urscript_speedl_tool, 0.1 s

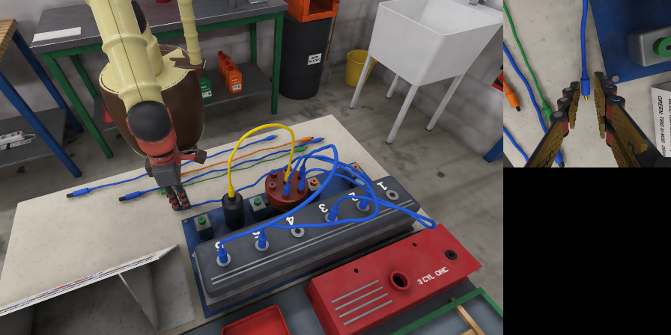R -206 608 406, 0 100 0, 15 0 -99, 20. Base. Camera 659, -2 76 65, 100 2 0

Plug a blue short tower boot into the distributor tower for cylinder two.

speedl(in_tool([0.004, 0.000, 0.074, 0.00, 0.00, 0.00]), a=5)
rq_move(217)
set_base([0.000, 0.000, 0.00])
